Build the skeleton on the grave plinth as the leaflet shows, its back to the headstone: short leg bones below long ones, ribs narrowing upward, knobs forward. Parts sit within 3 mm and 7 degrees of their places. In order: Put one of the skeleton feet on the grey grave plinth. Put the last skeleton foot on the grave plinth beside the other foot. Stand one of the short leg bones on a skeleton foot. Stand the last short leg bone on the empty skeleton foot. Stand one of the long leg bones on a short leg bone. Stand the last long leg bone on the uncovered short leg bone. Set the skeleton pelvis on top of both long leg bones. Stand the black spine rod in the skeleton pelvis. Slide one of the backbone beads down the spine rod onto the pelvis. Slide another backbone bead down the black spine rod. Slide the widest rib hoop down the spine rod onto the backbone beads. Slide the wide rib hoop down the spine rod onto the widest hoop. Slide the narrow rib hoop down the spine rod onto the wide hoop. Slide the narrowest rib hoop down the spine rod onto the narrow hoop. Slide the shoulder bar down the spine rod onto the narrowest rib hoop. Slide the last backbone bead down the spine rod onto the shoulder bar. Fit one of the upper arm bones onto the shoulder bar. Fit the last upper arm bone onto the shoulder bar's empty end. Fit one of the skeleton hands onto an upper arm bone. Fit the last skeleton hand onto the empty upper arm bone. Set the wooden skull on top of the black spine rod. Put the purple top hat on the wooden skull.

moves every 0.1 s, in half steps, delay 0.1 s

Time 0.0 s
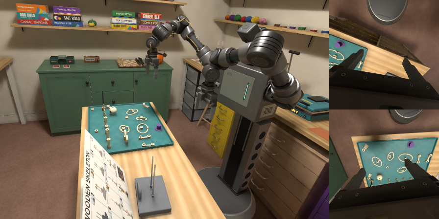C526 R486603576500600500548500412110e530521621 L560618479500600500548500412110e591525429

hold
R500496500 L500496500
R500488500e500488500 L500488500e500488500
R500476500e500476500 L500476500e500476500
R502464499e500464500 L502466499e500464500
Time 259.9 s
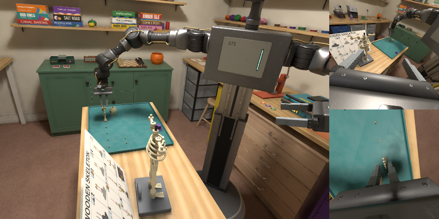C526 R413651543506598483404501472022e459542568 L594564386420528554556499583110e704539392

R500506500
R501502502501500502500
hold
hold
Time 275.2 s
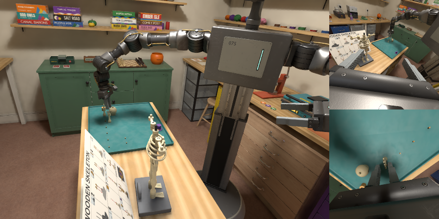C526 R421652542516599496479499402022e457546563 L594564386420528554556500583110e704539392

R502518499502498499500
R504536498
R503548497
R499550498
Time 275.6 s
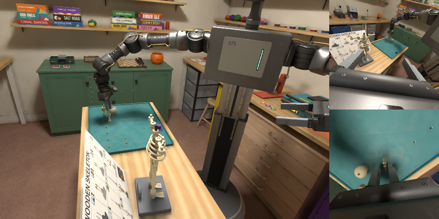C526 R421656542517599497480500402022e457549560 L594564386420528554556500583110e704539392

R500540500
R501526502500500500500
R500510500
hold
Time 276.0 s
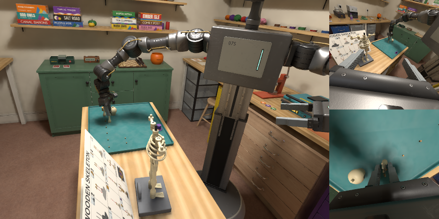C526 R421664542517598497480500402022e457554556 L594564386420528554556500583110e704539392

hold
R500500500500500500478
hold
hold
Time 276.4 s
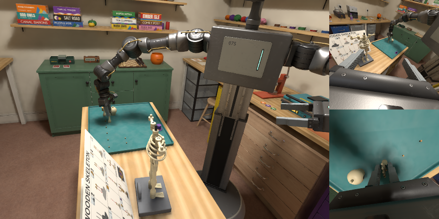C526 R421664541517598497480500402015e457555556 L594564386420528554556500583110e704539392

hold
hold
hold
R500474500
R502452499
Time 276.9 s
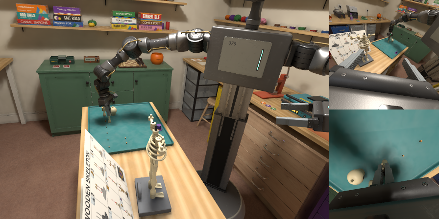C526 R421664541517598497480500402007e457555556 L594564386420528554556500583110e704539392

R508450490500494500500
R519464474500488500500
R534480449501478502500
R548490430500470504500
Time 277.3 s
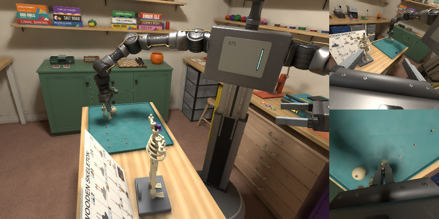C526 R423656539517599497484500401007e457548560 L594564386420528554556500583110e704539392

R555494418500464504500
R555494418499464503500
R555494418499464503500e492500468
R552498421500466504500e492500462
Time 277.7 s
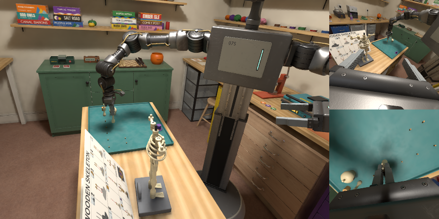C526 R433654524514599501507500400007e457547559 L594564386420528554556500583110e704539392

R546508431499470503500
R537518446501476502500
R524524470500486500500
R511524486
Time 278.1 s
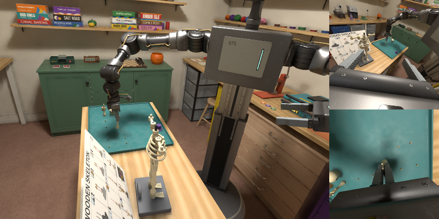C526 R443655509511599504528501404007e455549551 L594564386420528554556500583110e704539392

R502518499
R499508498
R500502500
hold
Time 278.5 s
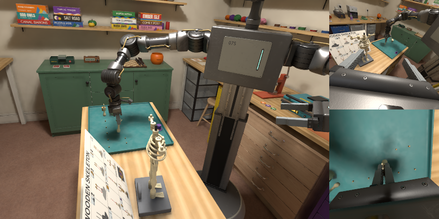C526 R444659508511599504531500405007e455551548 L594564386420528554556500583110e704539392

hold
R500500500500498500500
hold
hold
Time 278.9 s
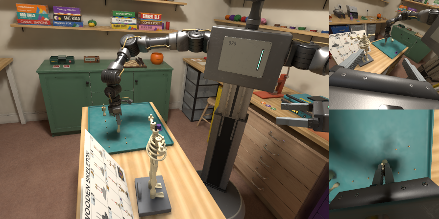C526 R444659507511599504531500405007e455551548 L594564386420528554556500583110e704539392

hold
R500510500
R500520500
R501520502
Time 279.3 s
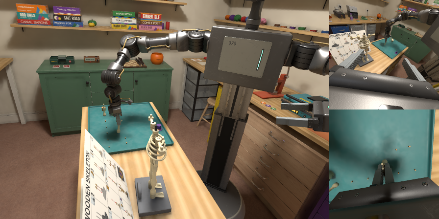C526 R444660508511599504532500405007e455551548 L594564386420528554556500583110e704539392

R500514500498500501500
hold
R500502500
hold
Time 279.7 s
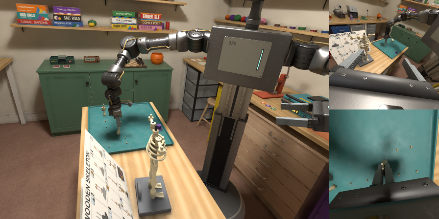C526 R444663508511599503532500405007e455553547 L594564386420528554556500583110e704539392

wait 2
R500502500
R500506500
R500508500
R500508500
